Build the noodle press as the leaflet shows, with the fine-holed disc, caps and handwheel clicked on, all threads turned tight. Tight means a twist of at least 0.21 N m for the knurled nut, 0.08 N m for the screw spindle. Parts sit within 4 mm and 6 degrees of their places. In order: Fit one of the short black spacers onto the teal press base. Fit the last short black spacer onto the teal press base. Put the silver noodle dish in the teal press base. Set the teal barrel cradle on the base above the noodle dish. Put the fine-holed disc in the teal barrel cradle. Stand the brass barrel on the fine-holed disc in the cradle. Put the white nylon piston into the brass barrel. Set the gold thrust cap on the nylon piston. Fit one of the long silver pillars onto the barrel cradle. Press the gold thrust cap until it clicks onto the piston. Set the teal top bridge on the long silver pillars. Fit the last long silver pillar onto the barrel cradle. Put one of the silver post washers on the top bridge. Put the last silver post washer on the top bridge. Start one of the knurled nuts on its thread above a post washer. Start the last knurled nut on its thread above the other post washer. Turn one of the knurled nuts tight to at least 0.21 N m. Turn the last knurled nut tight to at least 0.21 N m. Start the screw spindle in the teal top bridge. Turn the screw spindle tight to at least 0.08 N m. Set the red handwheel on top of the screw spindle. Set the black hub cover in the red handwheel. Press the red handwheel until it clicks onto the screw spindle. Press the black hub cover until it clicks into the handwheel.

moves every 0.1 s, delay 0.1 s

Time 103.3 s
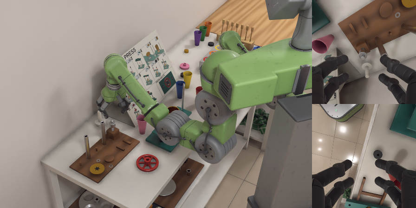C539 R575771611499600500403499526039t518472646i518528646m482528647r482473647e617730549 L456764565490597521410500455055t519535646i518464646m482464646r482536647e517735507

L471507498501496501500
L476512519502492502500
L479515536502490502500
L484518550503489503500
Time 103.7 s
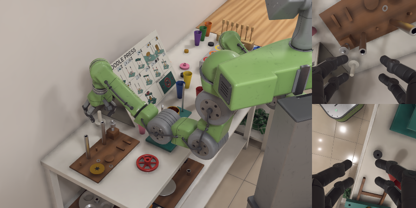C539 R575771611499600500403499526039t518472646i518528646m482528647r482473647e617730549 L443769566488597521414500449055t519535646i518464646m482464646r482536647e509735509

L488520557503488503500
L492520558503488503500
L495517554504489503500
L498514540503492503500
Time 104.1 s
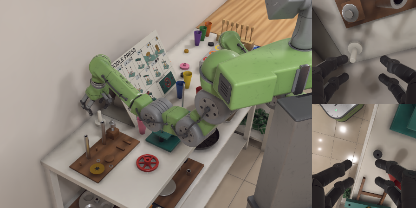C539 R575771611499600500403499526039t518472646i518528646m482528647r482473647e617730549 L437777589482596521423500436055t519535646i518464646m482464646r482536647e503733521

L501511525502495502500
L503506512
hold
hold
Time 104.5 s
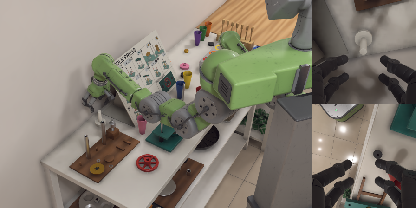C539 R575771611499600500403499526039t518472646i518528646m482528647r482473647e617730549 L436781598479595522427500431055t519535646i518464646m482464646r482536647e502730528

L502499500501500501500
hold
hold
hold
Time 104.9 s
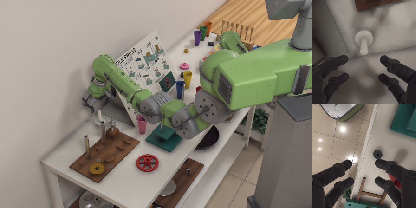C539 R575771611499600500403499526039t518472646i518528646m482528647r482473647e617730549 L436782599478595522427500431055t519535646i518464646m482464646r482536647e503731528

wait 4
L501508499
L501517499
L501519499
L501515499
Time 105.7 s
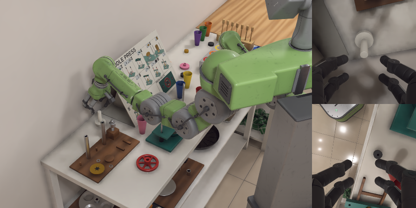C539 R575771611499600500403499526039t518472646i518528646m482528647r482473647e617730549 L436785599478595522427500431055t519535646i518464646m482464646r482536647e503732528

L502507499
L502502499
hold
hold
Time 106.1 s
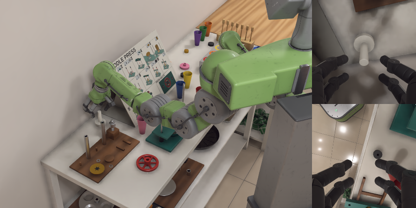C539 R575771611499600500403499526039t518472646i518528646m482528647r482473647e617730549 L436790599478595522427500431055t519535646i518464646m482464646r482536647e503733528

Lt499496500i500505500m500505500r500495500
hold
Lt500496500i500505500m500505500r500495500
Lt500496500i500505500m500505500r500495500
Lt500496500i500505500m500505500r500495500
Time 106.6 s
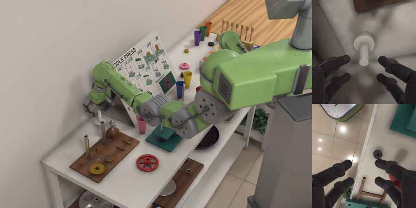C539 R575771611499600500403499526039t518472646i518528646m482528647r482473647e617730549 L436790599478595522427500431047t518532646i518469646m482468646r482532647e503733528

Lt500496500i500505500m500505500r500495500
Lt500496500i500505500m500505500r500495500
Lt500496500i500505500m500505500r500495500
Lt500496500i500505500m500505500r500495500
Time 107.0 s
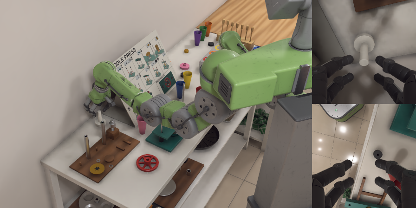C539 R575771611499600500403499526039t518472646i518528646m482528647r482473647e617730549 L436789599478595523427500431036t518527646i518474646m482474646r482526647e503733528

Lt500496500i500505500m500505500r500495500
Lt500496500i500505500m500505500r500495500
Lt500496500i500505500m500505500r500495500
Lt500496501i500505500m500505500r500495500
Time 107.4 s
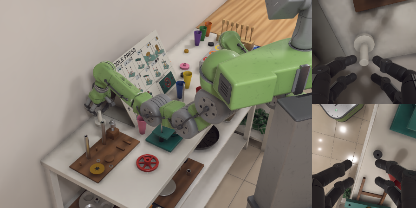C539 R575771611499600500403499526039t518472646i518528646m482528647r482473647e617730549 L436790599478595522427500431025t518521646i518480646m482480646r482520647e503733528

Lt500496501i500505500m500505500r500495500
Lt500496500i500505500m500505500r500495500
Lt500495500i500505500m500505500r500495500
Lt500494500i500505500m500505500r500495500
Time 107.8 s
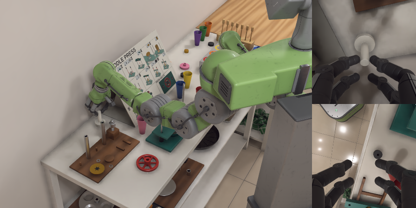C539 R575771611499600500403499526039t518472646i518528646m482528647r482473647e617730549 L436790599478595523427500431015t518516647i518486647m482486646r482514647e503733528

Lt500497499i500504499m500503499r500497499
Lt500495497i500509496m500506497r500493497
hold
Lt500492497i500511496m500506498r500494498
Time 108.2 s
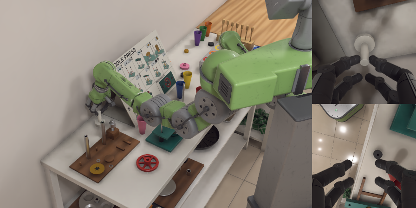C539 R575771611499600500403499526039t518472646i518528646m482528647r482473647e617730549 L436789599478595522427500431012t518515647i518487647m482491645r482509646e503733528

Li500510497
hold
hold
hold
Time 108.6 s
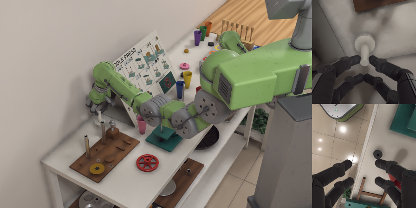C539 R575771611499600500403499526039t518472646i518528646m482528647r482473647e617730549 L436789599478595523427500431011t518515647i518487647m482493645r482507645e503733528

R512499500501498500500 L501491499
R525499500503497499500e512502492 L501482499e499497502
R540499501505495499500 L501468498500500500500e498491503
R552499501506493499500 L502457495e497486503
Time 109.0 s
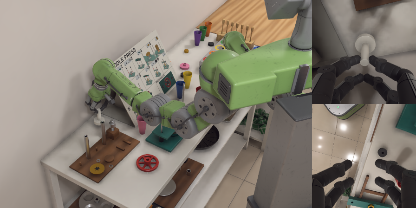C539 R581771611500600503403500523039t518472646i518528646m482528647r482473647e619731547 L436785599478595523427500431011t518515647i518487647m482493645r482507645e503732528

R558500501507492499500 L500447490
R560501502507492498500 L497444483
R560500502507491498500 L494445473
R561500503507491498500 L492450464500501500500
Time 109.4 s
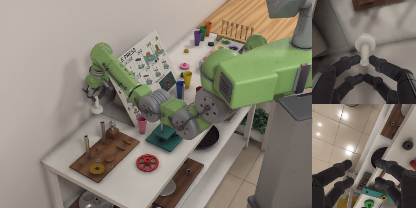C539 R605771613500599513401499512039t518472646i518528646m482528647r482473647e630737539 L435764594478595523427500431011t518514647i518487647m482493645r482507645e501727527

R561500502507492499500e518519485 L492460453
R560500502507492499500e516520489 L492469446e497493474
R560500502508492499500 L496481442499501499500
R560499503508492499500 L501490443499502500500
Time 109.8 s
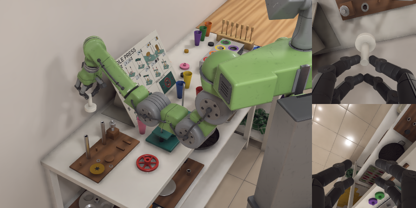C539 R630771614499597523400499499039t518472646i518528646m482528647r482473647e638745532 L431748574478595524427500432011t518514647i518487647m482493645r482507645e500724519

R557500502507492500500 L510498455
R552500503506493500500 L518500470500500500500
R540501502505495500500 L528500488
R528501501503496499500 L537499503
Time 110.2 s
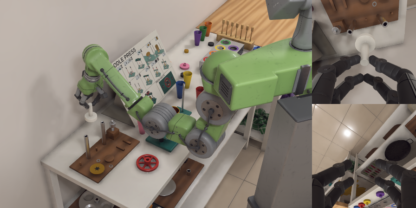C539 R653771615495595532401499488039t518472646i518528646m482528647r482473647e644749529 L436747558478594525426500433011t518514647i518487647m482493645r482507645e504728508

R515500501502498499500 L546496518499499500500
L551494528
L552492535500499500500
L551492538500498499500
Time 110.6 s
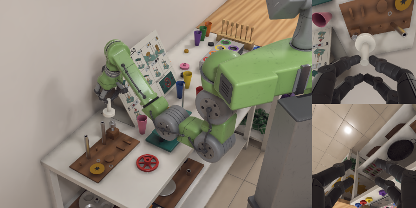C539 R658771616495594534401500485039t518472646i518528646m482528647r482473647e645750529 L455745566477594524427499432011t518514647i518487647m482493645r482507645e515731508

L549491539t500493498i500511495
Re500501500 L548491540500499500500e519489517
Re500502501 L547490540501499500500e519487518
Re500502501 L548490540e517488521
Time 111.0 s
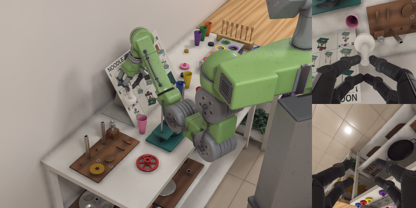C539 R658771616495594534401500486039t518472646i518528646m482528647r482473647e645751529 L475742583476594523428499430011t518515647i518488647m482493645r482507645e523728515

L547489540501499499500
L546489540
R500499499 L547488541500499500500
L547487540500499500500
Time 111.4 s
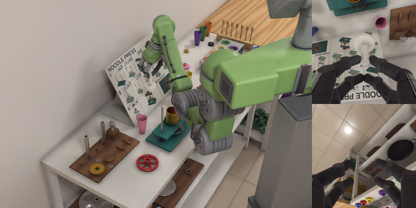C539 R658772616495594534401500486039t518472646i518528646m482528647r482473647e645751529 L495738600476594523430499429011t518515647i518488647m482493645r482507645e530723525

L548486538
L548485536501499499500
L547483532
L545481528500500499500
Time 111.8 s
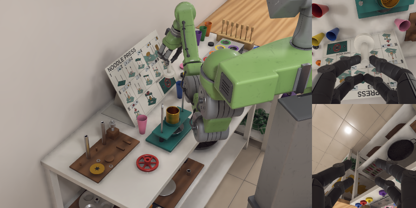C539 R658772616495594534401500486039t518472646i518528646m482528647r482473647e645751529 L515732617476595522431499428011t518515647i518488647m482493645r482507645e538716537

L536484520
L525488513500500499500
L512493506
hold
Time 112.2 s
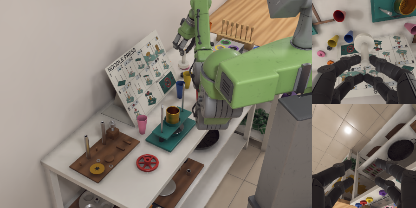C539 R658772616495594534401500486039t518472646i518528646m482528647r482473647e645751529 L529726625477595521431499428011t518515647i518488647m482493645r482507645e545708545

hold
hold
hold
hold
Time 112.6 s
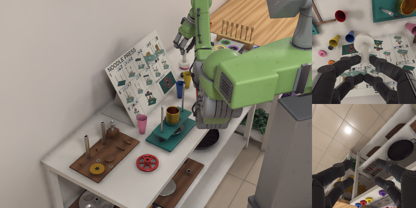C539 R658772616495594534401500486039t518472646i518528646m482528647r482473647e645751529 L529726625477595521431499428011t518515647i518488647m482493645r482507645e546707546

L499500498
R499499499 L498500498
hold
hold
L499499498
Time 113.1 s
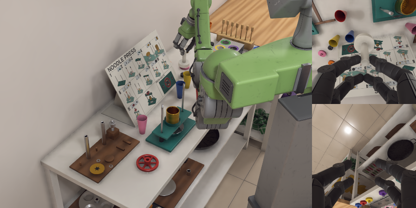C539 R658772616495594534401500486039t518472646i518528646m482528647r482473647e645751529 L529726625477595521431499428011t518515647i518488647m482493645r482507645e546707546

hold
B500499501
B500496506
B499490512
B499484520
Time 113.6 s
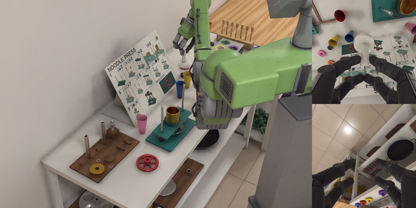C539 R657771616495594534401500485039t518472646i518528646m482528647r482473647e646751530 L528726625477595521431499427011t518515647i518488647m482493645r482507645e546707546

B499478526
B500473533
B499467540
B499462546
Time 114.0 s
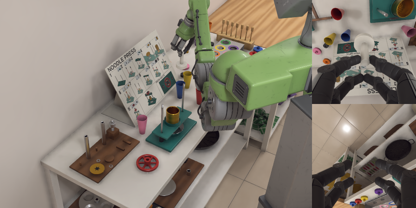C539 R655771622493594534402500478039t518472646i518528646m482528647r482473647e650751535 L526726622476595519437500423011t518515647i518488647m482493645r482507645e549707544

B500458551
B500454557
B500450562
B500446567
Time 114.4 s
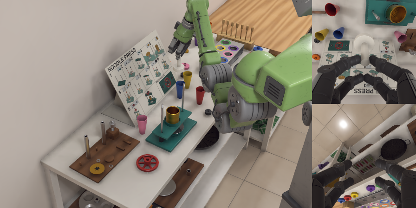C539 R650771635488594532407500464039t518472646i518528646m482528647r482473647e657751548 L522726615473595516449500414011t518515647i518488647m482493645r482507645e556707542

B501443570
B501440574
B501437576
B501435579
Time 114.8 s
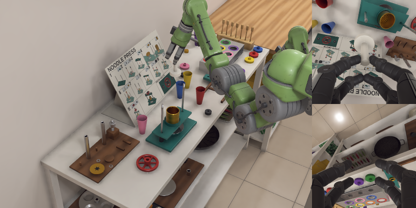C539 R639771650481594529416500446039t518472646i518528646m482528647r482473647e663751566 L518726605470595510467500406011t518515647i518488647m482493645r482507645e566707540

B501435580
B501434582
B501433582
B501433583
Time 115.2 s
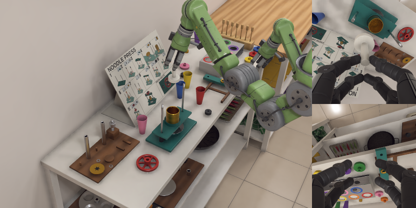C539 R623772665475594524431500428039t518472646i518528646m482528647r482473647e666751589 L516726593469595503490499401011t518515647i518488647m482493645r482507645e577707540

B501434581
B501435580
Lt500492497i500509497 B501437577
B501439575
